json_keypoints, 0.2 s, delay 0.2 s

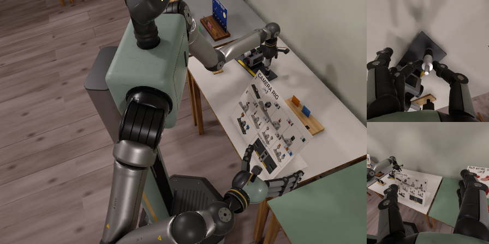R 418 -239 1309, 55 80 -23, 82 -57 0, 126, tips 0 -75 145, 23 74 147, 0 74 147, -23 74 147. L 450 625 880, 2 4 -100, -26 -96 -5, 15, tips 0 16 144, 23 -77 145, 0 -16 146, -23 -77 145. Base. Camera 329 -685 2082, -18 58 -79, 98 16 -11
{"right": {"points": [351.9, -334.8, 1336.3, 358.1, -197.0, 1309.4, 478.3, -280.1, 1308.7], "thumb": [0.0, -75.3, 145.1], "index": [23.0, 73.6, 146.7], "middle": [0.0, 73.6, 146.7], "ring": [-23.0, 73.6, 146.7]}, "left": {"points": [446.8, 620.4, 999.6, 445.1, 608.6, 879.0, 454.3, 642.0, 880.6], "thumb": [0.0, 16.4, 143.8], "index": [23.0, -77.3, 145.1], "middle": [0.0, -16.0, 146.0], "ring": [-23.0, -77.4, 145.1]}, "base": [0.0, 0.0, 0.000]}

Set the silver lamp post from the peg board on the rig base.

{"right": {"points": [351.5, -335.7, 1336.1, 357.8, -197.9, 1309.4, 478.0, -280.9, 1308.7]}, "left": {"points": [447.0, 619.2, 993.8, 447.2, 614.4, 873.4, 452.6, 634.0, 874.4], "thumb": [0.0, -13.1, 127.2], "index": [23.0, -77.2, 144.7], "middle": [0.0, 28.0, 116.1], "ring": [-23.0, -78.3, 145.0]}, "base": [0.1, -0.1, 0.000]}
